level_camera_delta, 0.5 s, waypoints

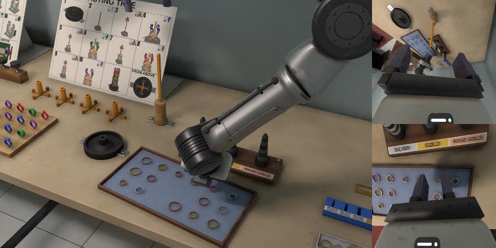R 63 608 684, 22 80 56, 93 0 -37, 29. L -98 350 1042, 10 96 -25, 92 0 38, 94. Base. Camera 670, 0 57 82, 100 0 0

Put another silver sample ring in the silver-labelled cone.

R523511440498500500500 L500500500 B500500500
